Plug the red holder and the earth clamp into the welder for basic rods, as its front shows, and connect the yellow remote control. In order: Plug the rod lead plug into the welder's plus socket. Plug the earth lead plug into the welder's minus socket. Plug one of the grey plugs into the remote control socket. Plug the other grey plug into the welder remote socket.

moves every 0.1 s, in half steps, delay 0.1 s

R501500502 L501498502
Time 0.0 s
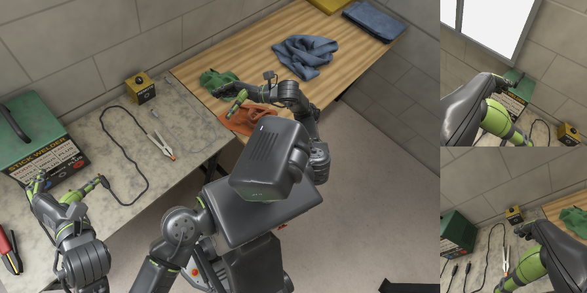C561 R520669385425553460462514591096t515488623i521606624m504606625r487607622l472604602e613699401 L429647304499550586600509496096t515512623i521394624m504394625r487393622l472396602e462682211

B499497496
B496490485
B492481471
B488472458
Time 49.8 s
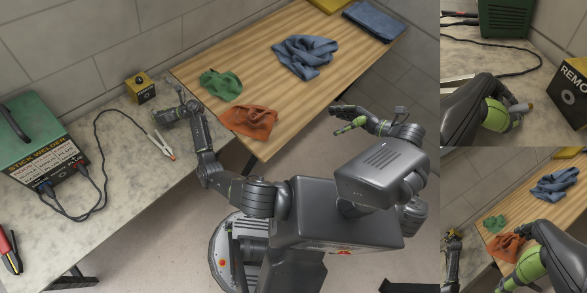C561 R622670378415553504513514598096t515488623i521606624m504606625r487607622l472604602e709699344 L454749423453571553575501566004t516468624i516441625m506456566r490459558l479460553e519730344

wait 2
Lm500499498r500499499l500499499
L502484499
L506462498
L503448513500498500500t500486495i502513495m500500499r500499499l500499499
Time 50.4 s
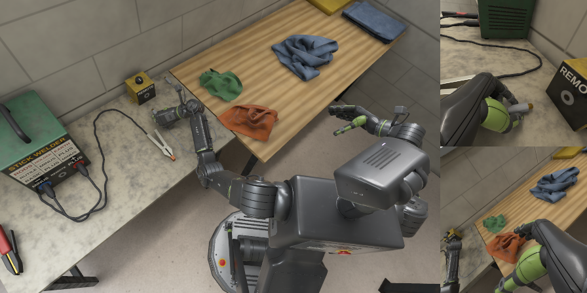C561 R622670378415553504513515598096t515488623i521606624m504606625r487607622l472604602e709699344 L455744423453571552575501567005t516468624i516441625m506455563r490458556l478459551e519730344

L496454541500494500500t500491497i501508497
L487468552500494500500r500498499
L482484540t501491498
L484494522
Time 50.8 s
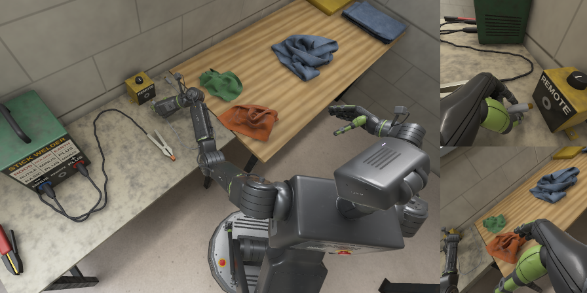C561 R622670378415553504514515598096t515488623i521606624m504606625r487607622l472604602e709699344 L452739433451571551572501569006t516468624i516440625m507455563r490457555l478458551e519721355

L492496507
L499496498
hold
hold
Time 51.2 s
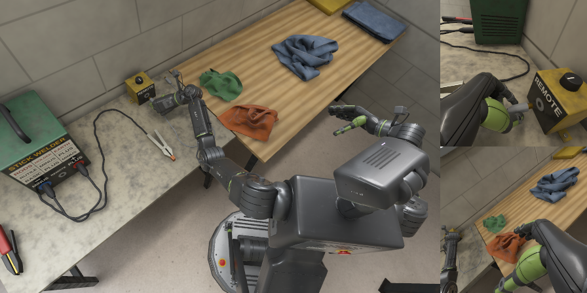C561 R622670377415553504513514598096t515488623i521606624m504606625r487607622l472604602e709699344 L451739433451571551573501569006t516468624i516440625m507455563r490457555l478458551e518720356

L497500505499496498500
L494502511497494497500
L492498512
L489496509499498498500
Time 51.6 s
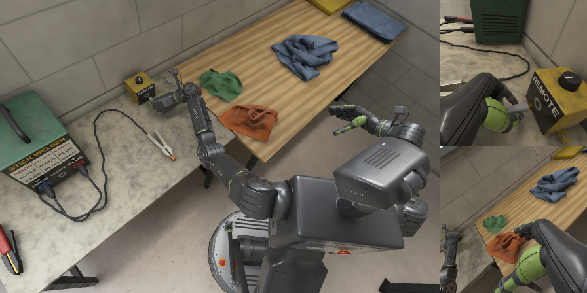C561 R622670378415553504514515598096t515488623i521606624m504606625r487607622l472604602e709699344 L449740436451572548571501571006t516468624i516440625m507455563r490457555l478458551e518716359

L489496509
L491494508
L492496507
L495496504
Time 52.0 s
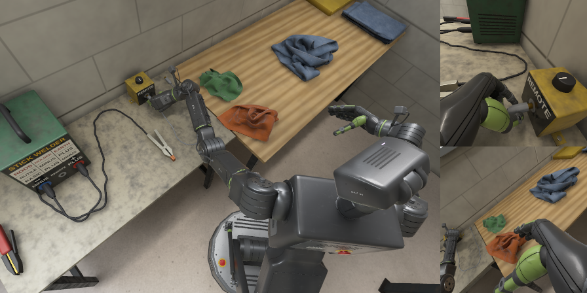C561 R622670378415553504513514598096t515488623i521606624m504606625r487607622l472604602e709699344 L447740438451573548570501571005t516468624i515440625m507455563r490457555l478458551e517712362

L497496503
Lt502489497i502511497
Lt502487496i502513496
Lt503485495i503515495
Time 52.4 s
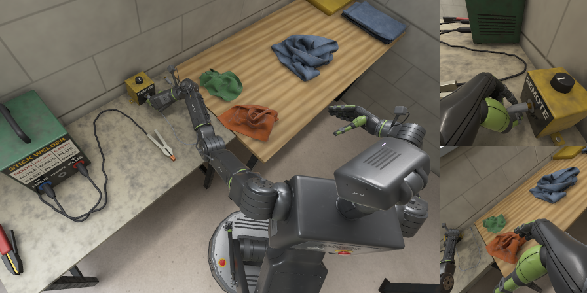C561 R622670378415553504514514598096t515488623i521606624m504606625r487607622l472604602e709699344 L447740438451573548570501571005t515467624i515439625m507455563r490457555l478458551e517712362

L500496500503500503500t503484495i503517494
L502498499511500509500
L502500499520500517500t502486496i502516495
L502500496524500521500t502487496i502514495
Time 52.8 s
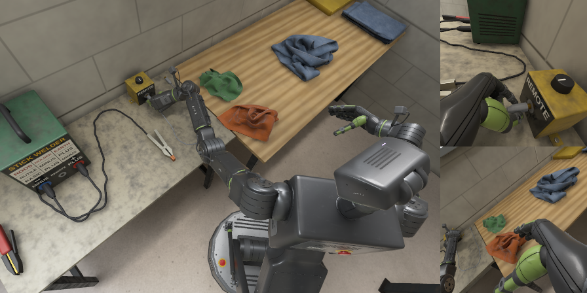C561 R622670378415553504513515598096t515488623i521606624m504606625r487607622l472604602e709699344 L447740438446566553570500572005t515467624i515439626m507455563r490457555l478458551e518715360

L502500496524500524500t502488496
L500500497524500524500t501487496
L502498499521502521500t501488497i502514496
L502496499i502513496
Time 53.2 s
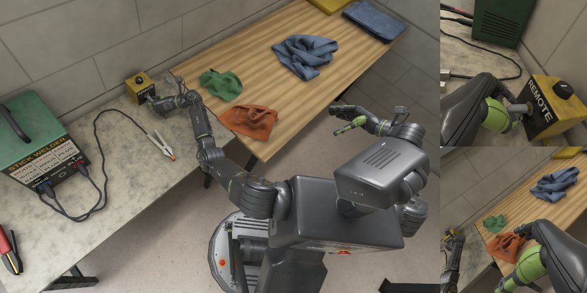C561 R622670378415553504513515598096t515488623i521606624m504606625r487607622l472604602e709699344 L447740438437546563570500571005t514467624i515440626m507455563r490457555l478458550e518722354

L500496500503500500500
hold
L500494500500500500500
hold
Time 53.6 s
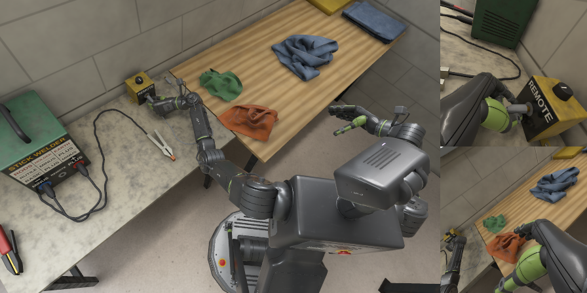C561 R622670378415553504513514598096t515488623i521606624m504606625r487607622l472604602e709699344 L447740438437547562570500571005t513467624i515440626m507455563r490457555l478458550e518722354

hold
L500494503501498502500t504479492i504522491m500500501r500501501l501501501
L498494507501496502500t506467485i507534483
L497494508501496502500t507463481i508538479
L497494508501496502500
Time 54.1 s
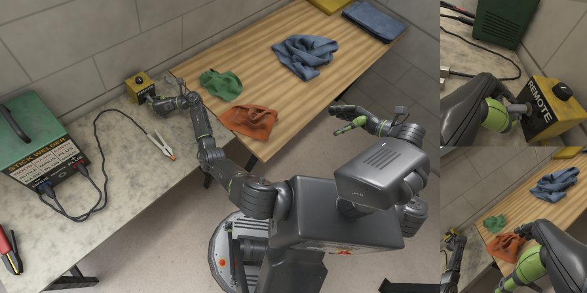C561 R622670377415553504513514598096t515488623i521606624m504606625r487607622l472604602e709699344 L447740438435546560568500573003t512465624i515440626m507455563r490458556l479459551e519720356

L496494511500496500500
L496494511502496499500t508464482m500500499r499499499
L496494511503496500500
L495496512501496502500
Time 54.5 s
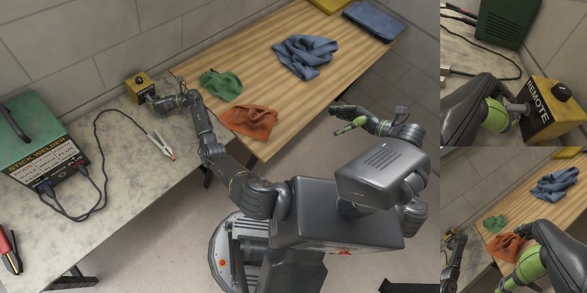C561 R622670377415553504513514598096t515488623i521606624m504606625r487607622l472604602e709699344 L446740439433547558565500576002t511465623i515439626m507455563r490457556l479459551e519716360

L493496514501496502500
L493494514
L492494515503500500500
L489496515501500502500
